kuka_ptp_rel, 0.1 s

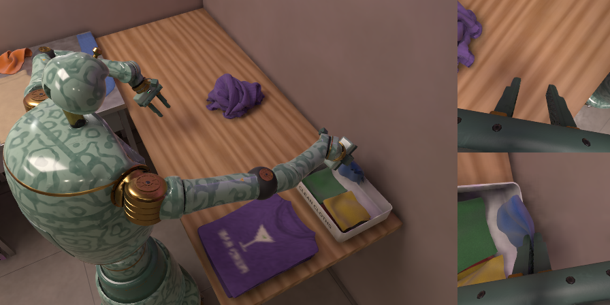R joints 77 32 -73 30 75 -45 -60, 741 -463 941, 65 -17 -74, 71 -19 67, 3. L joints 85 68 -97 115 101 -52 -28, 459 235 952, 26 -45 -85, -96 -12 -23, 40. Torso joints 357. Base. Camera -147 -738 1984, 46 46 -77, 68 -73 -3

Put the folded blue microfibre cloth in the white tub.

R: PTP_REL {A1 -0.51, A2 0.10, A3 -0.11, A4 0.29, A5 -0.38, A6 0.50, A7 0.34}
R: GRIP(0.0)
